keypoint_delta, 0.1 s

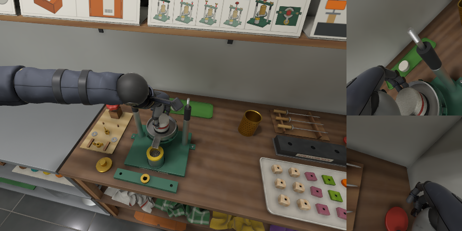R 725 538 387, 0 100 0, 67 0 74, 36, tips 15 12 112, 15 82 112, 6 43 74, -10 40 66, -22 39 60. L -42 427 389, -1 100 0, -37 0 -93, 51, tips 15 -13 124, 24 -78 125, 6 -79 125, -10 -41 60, -22 -41 54. Base. Camera 571, 0 73 69, 100 0 0

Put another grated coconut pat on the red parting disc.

R500500500503500503497500497t500500500i500500500m500500500r500500499l501500499 L500500499498500497501500505t500502500i500498500m500498500r500500500l501501501 B500500500
